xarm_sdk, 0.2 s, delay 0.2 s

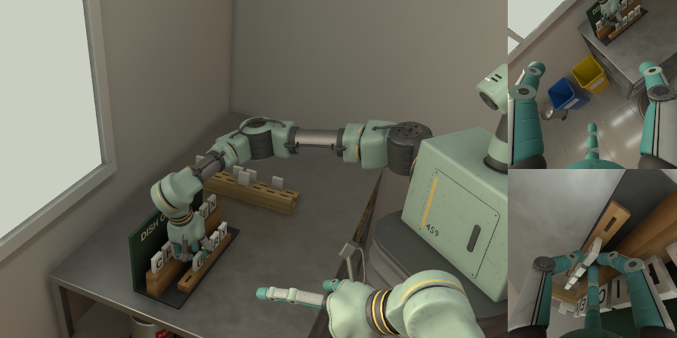R 483 -421 84, -28 -14 -95, 61 -79 -7, 19, tips 0 -23 147, 14 9 146, -11 8 146. L 491 69 363, 30 -70 -65, -90 -44 5, 142, tips 0 82 147, 71 -41 147, -71 -41 147. Base. Camera 840 519 991, -40 -74 -54, -89 44 6
right.set_servo_cartesian([482.5, -420.8, 83.9, -175.8, 17.8, 38.9])
right.set_gripper_position(116)
right.move_thumb(0.0, -22.8, 146.8)
right.move_index(13.7, 8.6, 145.7)
right.move_middle(-11.5, 8.4, 145.9)
left.set_servo_cartesian([490.9, 69.5, 362.9, 175.6, -49.7, -60.8])
left.set_gripper_position(850)
left.move_thumb(0.0, 82.0, 146.6)
left.move_index(71.1, -41.0, 146.5)
left.move_middle(-71.1, -41.1, 146.5)
base.move(0.0, 0.0, 0.0)

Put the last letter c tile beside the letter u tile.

right.set_servo_cartesian([464.6, -415.5, 169.9, -176.7, 18.0, 52.2])
right.set_gripper_position(191)
right.move_thumb(0.0, -24.4, 147.1)
right.move_index(20.8, 12.1, 146.9)
right.move_middle(-21.1, 12.3, 146.6)
left.set_servo_cartesian([490.5, 69.8, 363.2, 175.6, -49.8, -60.8])
base.move(-0.1, 0.0, 0.0)
